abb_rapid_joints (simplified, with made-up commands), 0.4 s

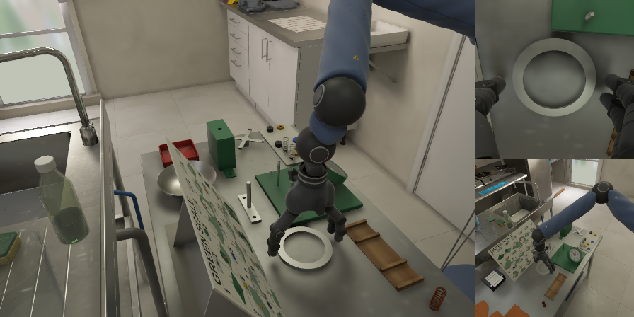R joints 113 19 -125 92 -62 21 -19, 834 -83 35, 0 -1 -100, -100 0 0, 141, tips 0 -83 176, 15 81 178, -15 81 178. Torso joints 569. Base. Camera 1150 414 650, -25 -79 -55, -95 32 -3
MoveAbsJ [112.9,18.9,-125.3,91.6,-62.4,20.7,-19.2], v10, fine, tool0;
g_MoveTo 141.5;
Set_thumb [0.0,-83.1,176.5];
Set_index [15.2,80.6,178.1];
Set_middle [-15.2,81.1,178.1];
Set_torso [568.5];
Set_base [0.0,0.0,0.0];

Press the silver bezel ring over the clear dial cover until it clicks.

MoveAbsJ [111.7,19.1,-125.4,91.8,-61.6,19.1,-19.0], v50, fine, tool0;
Set_thumb [0.0,-82.6,176.3];
Set_index [15.2,80.9,178.0];
Set_middle [-15.2,80.7,177.9];
Set_base [0.1,0.0,0.0];
